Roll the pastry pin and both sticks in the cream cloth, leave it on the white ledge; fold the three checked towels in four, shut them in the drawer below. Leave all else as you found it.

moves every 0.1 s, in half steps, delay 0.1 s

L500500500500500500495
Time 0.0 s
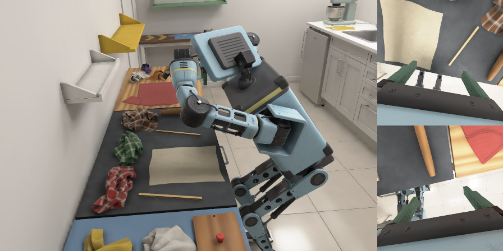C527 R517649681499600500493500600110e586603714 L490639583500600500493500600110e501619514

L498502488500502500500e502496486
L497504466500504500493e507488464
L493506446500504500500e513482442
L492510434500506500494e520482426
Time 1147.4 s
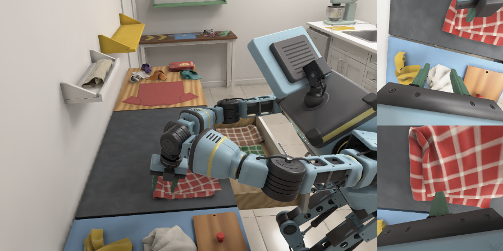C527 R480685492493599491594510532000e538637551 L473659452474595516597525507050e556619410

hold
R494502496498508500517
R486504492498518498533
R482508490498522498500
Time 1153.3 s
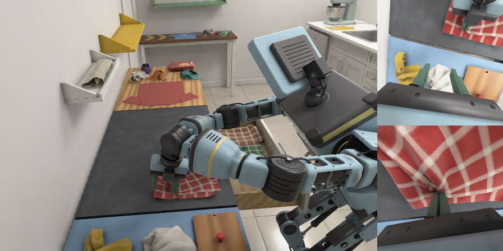C527 R479694488494597477600507507003e538646554 L473659452474595516597525507050e556619410

R504508500
hold
hold
hold
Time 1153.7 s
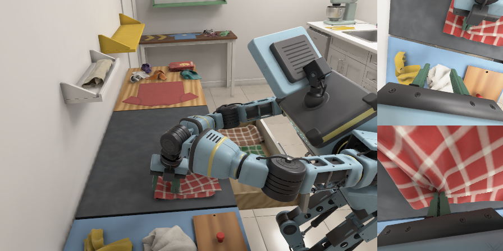C527 R480694488494597477599508507003e538646554 L473659452474595516597525507050e556619410

R500494506504484502500
R500480512506470506500 L498502502
R500464514506466508500 L498502504498500498500
R500454516506464510500
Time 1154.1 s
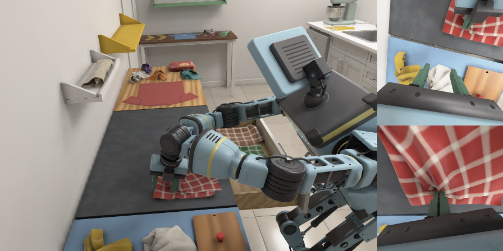C527 R480690490494598479596511524003e537643556 L473659453475596516597524507050e555619411

R500452518506464510500 L500500504
R498454520506464508500 L500502504
R497462522506464506500 L498502506
R498468520506464508500 L498504508
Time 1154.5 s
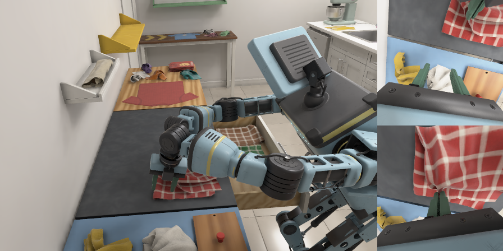C527 R479680494492598481585516550003e536638559 L472659454475596515597524507050e555619412

R499472522506464508500 L498504508
R499474524506464506500 L498504510
R499476524504464506500e497482522 L498504512
R497476524504466506500 L498506512
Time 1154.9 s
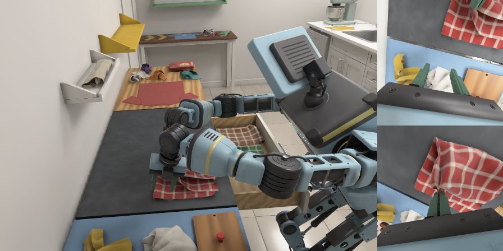C527 R479674500491598483567519572003e536635564 L472660456475596515597524507050e554619413

R497478526506466506500 L498506512
R499478526506464506500 L498506514
R499478528506464506500 L496508516
R499480528506464506500 L496508516
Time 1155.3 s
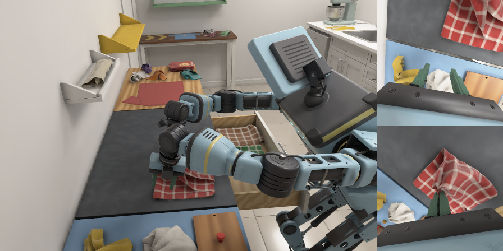C527 R479669505490598484544519588003e536633569 L471661459475596515597524507050e553620415

R497482528506464506500 L498508516
R497484526506464506500 L498510516
R497486528506464506500 L498510516
R499488528504464506500 L498510516
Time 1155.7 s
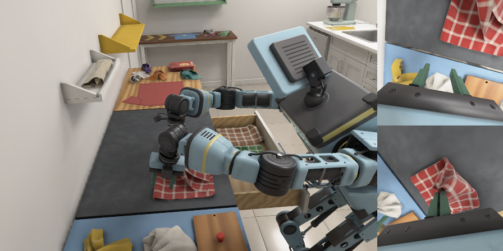C527 R479665512488598486517516597003e536631573 L471663463475596515597524507050e552621418

R499490528504464506500 L496510516
R497492526506464506500e503490524 L496510516
R497494526506466506500 L498510516
R497498524506464506500 L498510516
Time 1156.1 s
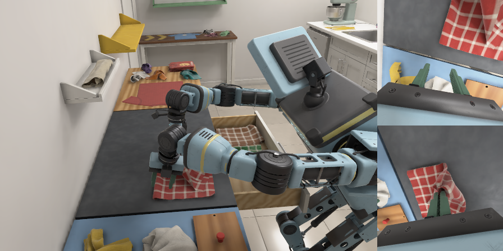C527 R478663518487598486489513599003e536630579 L470666466475596515597524507050e551622420

R497500524504464504500 L496510516
R497502526504464504500 L496512516
R495502526504464506500 L498514518498500500500
R495504526504464506500 L498516520
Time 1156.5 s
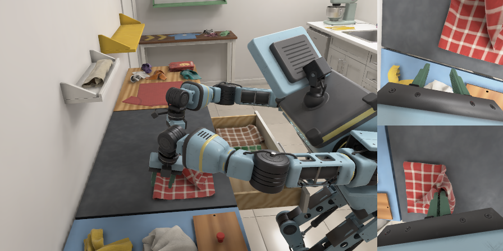C527 R478664523486598485462508592003e537631584 L469668470475596515597524507050e550623423

R495506528504464504500 L496516520
R495508528504464504500 L496518520
R495508528504464506500 L496518520500500498500
R495508526504464506500 L498518520
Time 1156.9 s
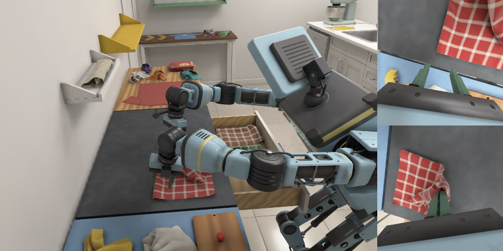C527 R477665530485598484435503576003e538632589 L468673475476596514597523507050e549625428

R495508528504464504500 L498518520498500500500
R495508526504462504500e505498520 L496520518
R495508526504464506500 L496520520
R495508524504464506500 L496518518
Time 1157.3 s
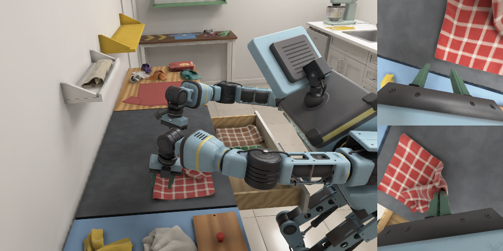C527 R476667535486598483419498558003e539633593 L468677479476596514597523507050e548627432

R495508522504464504500 L498516518
R495508522504464504500 L498518516498500498500
R496510520504464506500 L498516514
R496510518504464506500 L498514516
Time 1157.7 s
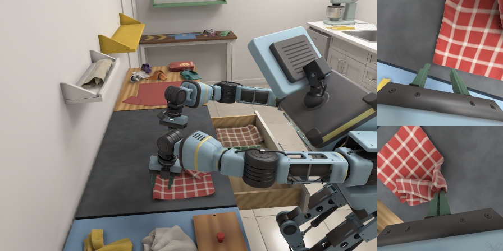C527 R475669540486597482406492533003e540634596 L467680483477597513597522506050e547629436

R498508516504464504500 L498512512
R498506514504464504500 L498512510500500500503
R498506510504462506500 L498508508
R498504508504466506500 L498506506498500500500
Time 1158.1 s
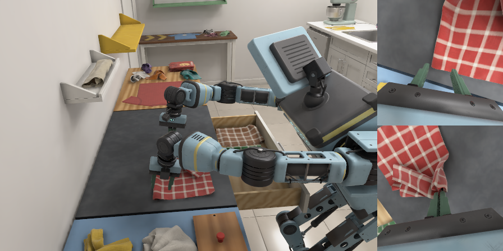C527 R474670543487597482401487506003e540635598 L467683485477597513597522507053e547630439

R500502504502480504500 L500504504
hold
R500500500500498500500
hold
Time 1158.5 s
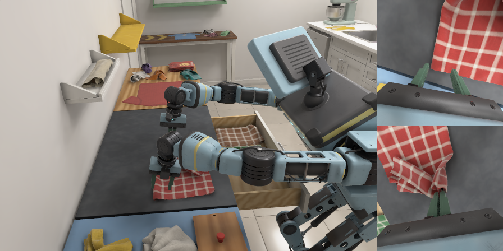C527 R474671544486597481401485496003e541636599 L467683485477597512597522506053e547631440

hold
L500500500496514500500
L498500498490528502500
L498500500488534502500
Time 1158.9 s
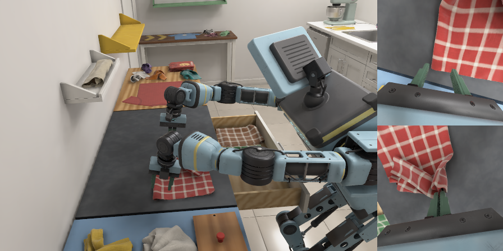C527 R474671544486597481401486496003e541636599 L467683485478597511597523495053e546631441

L498500500488534502500
L498502500488534502500
L498502498488534504500
L498502498490534504500
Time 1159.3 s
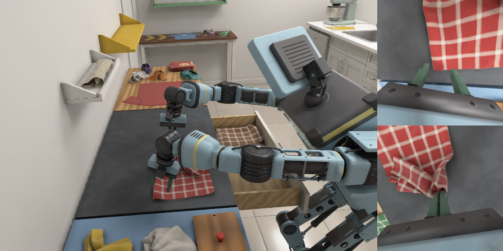C527 R474671544486597481401486496003e541636599 L466683485478597508591523465053e546631444

L498502498488534502500
L496502500488532502500
L496502500488532502500
L498504498488534502500
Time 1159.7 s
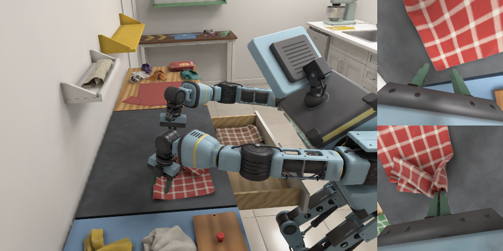C527 R474671544486597481401486496003e541636599 L465684485478598505580520444053e546631447

L498504500488534502500
L496504500490534504500
L496504500490534504500
L496504498488534502500
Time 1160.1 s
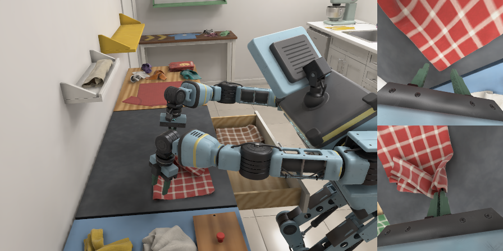C527 R474671543486597481401486496003e541636599 L465685485477597502559516421053e546632448

L496504500488534502500
L496504500488532502500
L498504500488532502500
L498506502488534504500
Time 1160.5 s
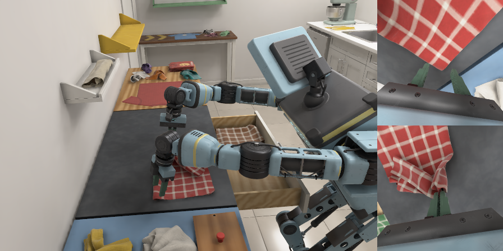C527 R474671544486597481401486496003e541636599 L464686485476597499540509409053e547632450

L496508500490534504500
L496514500492530502500
L496522502492524502500
L498528504492522502500
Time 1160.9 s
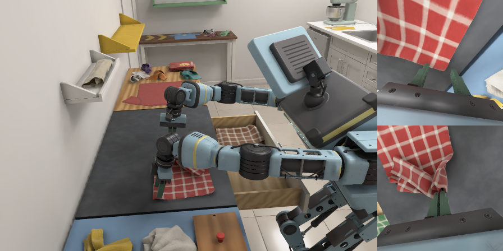C527 R474671543486597481401486496003e541636599 L463689485474596498517503402053e546634450

L498528502494520502500
L498518500498512502500
L500506500500504500500
hold
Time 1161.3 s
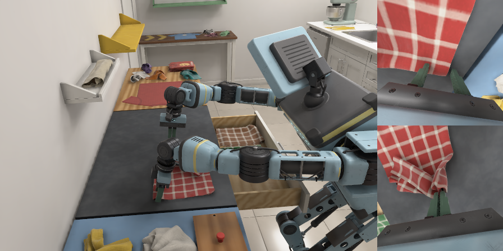C527 R474671543486597481401486496003e541636599 L463693485473596498508500400053e546636450

hold
hold
L498502500
L498506500
L498508500
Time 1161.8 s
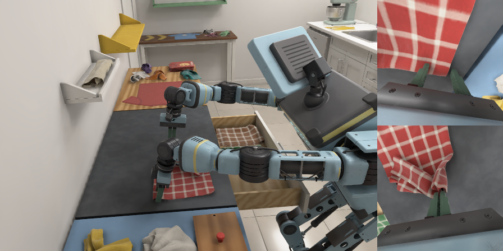C527 R474671544486597481401486496003e541636599 L463693485473596498508500400053e546636450

L498508498
L498508500
L498510500
hold
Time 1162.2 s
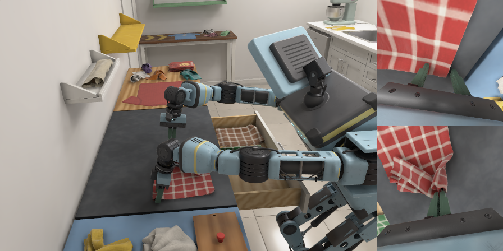C527 R474670544486597481401485496003e541636599 L463694485473596498508501400053e547637451

R498502500
L500510498498500500500
hold
hold
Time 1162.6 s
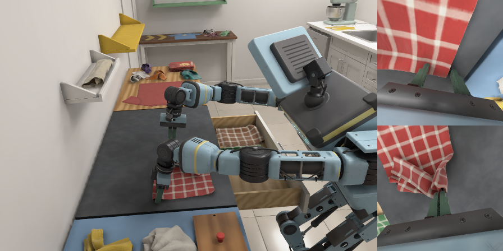C527 R474671544486597481401485496003e541636599 L462694485472596499507501400053e546637451

L498510498498500498494
L498508500
L500508502498500500490
hold
